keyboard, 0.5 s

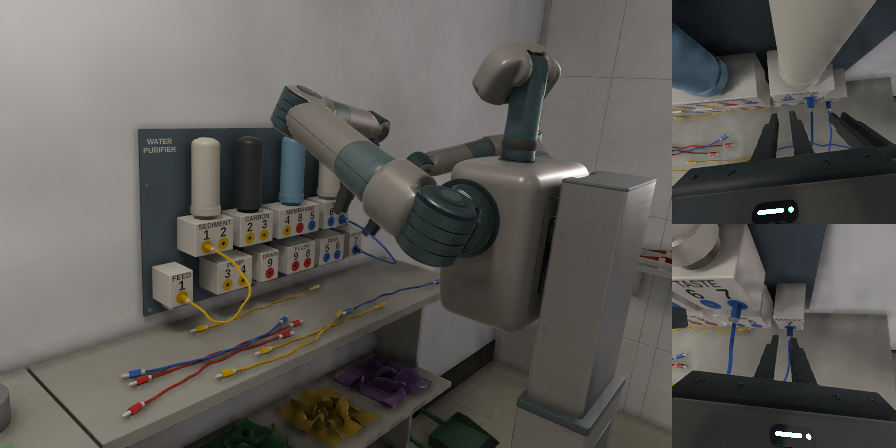R 132 418 1578, -48 85 23, 69 20 70, 21. L 35 329 1484, -28 93 24, 63 -1 78, 21. Camera 590, 2 25 97, 100 -6 0

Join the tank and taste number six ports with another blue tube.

R> a14 r47 s52 i1 e11 l1 L> a71 r8 s97 i1 q11 j1 x1
